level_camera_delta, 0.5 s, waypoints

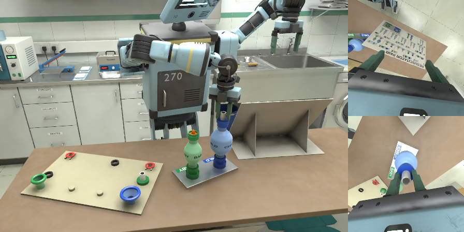R 190 449 923, 0 100 0, 90 0 -44, 32. L 488 237 1159, 0 100 0, 95 0 30, 110. Base. Camera 700, 0 43 90, 100 1 0

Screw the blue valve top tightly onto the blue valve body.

R500500499500371500500 L500500500 B500500500
